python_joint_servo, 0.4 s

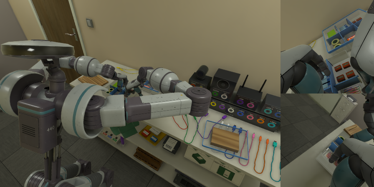R joints 110 64 -95 120 102 -55 -42, 560 -178 72, 1 -7 -100, -1 100 -7, 72, tips 21 -5 153, 21 121 155, 9 54 93. L joints 108 31 -95 121 41 -84 88, 633 -51 77, 0 0 -100, -99 12 0, 45, tips 21 -25 153, 30 -90 155, 6 -91 154. Torso joints 429. Base. Camera -327 -601 943, 70 29 -65, 35 -94 -5
right.servo_j([1.920, 1.112, -1.657, 2.095, 1.778, -0.954, -0.730])
right.gripper.move(0.072)
right.move_thumb(0.021, -0.005, 0.153)
right.move_index(0.021, 0.121, 0.155)
right.move_middle(0.009, 0.054, 0.093)
left.servo_j([1.890, 0.536, -1.651, 2.117, 0.717, -1.459, 1.538])
left.gripper.move(0.045)
left.move_thumb(0.021, -0.025, 0.153)
left.move_index(0.030, -0.090, 0.155)
left.move_middle(0.006, -0.091, 0.154)
torso.move(0.429)
base.move(0.000, 0.000, 0.000)

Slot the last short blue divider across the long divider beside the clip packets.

right.servo_j([1.924, 1.106, -1.663, 2.094, 1.765, -0.963, -0.719])
right.gripper.move(0.071)
right.move_index(0.022, 0.120, 0.155)
left.servo_j([1.882, 0.532, -1.673, 2.105, 0.703, -1.444, 1.542])
left.move_index(0.029, -0.091, 0.155)
left.move_middle(0.006, -0.090, 0.154)
torso.move(0.428)
